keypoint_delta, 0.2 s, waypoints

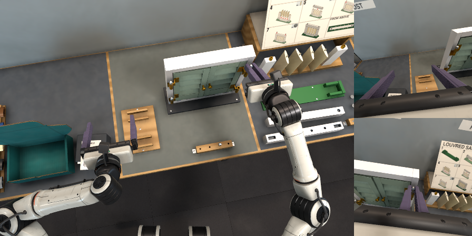R 257 797 436, -15 54 83, 98 0 18, 11. L -215 808 238, -15 54 83, 98 0 18, 128. Camera 1081, 0 95 30, 100 0 0

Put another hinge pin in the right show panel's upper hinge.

R500510499511499504489498500 L500500500
